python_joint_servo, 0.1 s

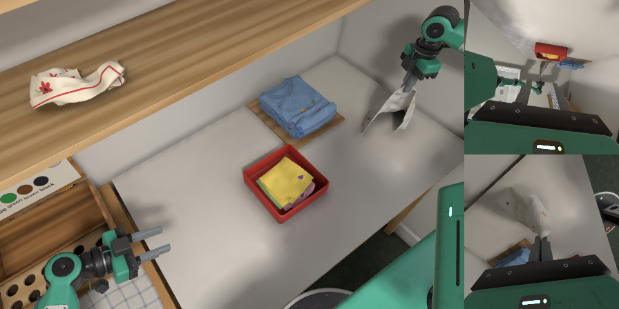R joints 120 81 -110 100 101 -98 -49, 498 -526 221, -1 7 -100, -93 36 4, 2. L joints 61 81 -66 106 154 -69 -85, 485 316 208, -4 -94 -35, 100 -5 0, 41. Torso joints 549. Base. Camera 134 279 938, 52 -26 -81, -53 -84 -7
right.servo_j([2.095, 1.407, -1.912, 1.746, 1.755, -1.716, -0.858])
right.gripper.move(0.002)
left.servo_j([1.068, 1.411, -1.144, 1.841, 2.684, -1.208, -1.481])
left.gripper.move(0.041)
torso.move(0.549)
base.move(0.000, 0.000, 0.000)

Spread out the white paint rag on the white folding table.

right.servo_j([2.124, 1.385, -1.866, 1.732, 1.792, -1.778, -0.796])
right.gripper.move(0.001)
